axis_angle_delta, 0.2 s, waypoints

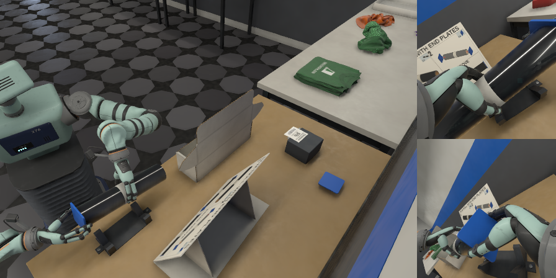R 652 68 979, -29 96 0, 96 29 0, 74, tips 13 -4 105, 17 87 105, 3 77 105. L 620 211 951, 7 -30 -95, -98 -22 0, 60, tips 10 -4 104, 18 -76 105, 5 -77 105. Base. Camera 1224 150 1705, -60 40 -69, 57 82 -1

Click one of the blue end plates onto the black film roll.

right position: 0.0 0.0 0.0; rotation: -0.53 0.51 0.68 0.1; gripper: 5.9; thumb: 0.2 2.9 0.0; index: -0.1 -1.9 0.4; middle: 0.1 -0.7 -0.1
left position: 0.0 0.2 0.1; rotation: 0.73 0.54 0.42 0.1; gripper: 4.5; thumb: 0.3 -4.7 -1.3; index: -0.1 3.2 -0.5; middle: -0.1 1.6 -0.3
base: 0.0 0.0 0.0
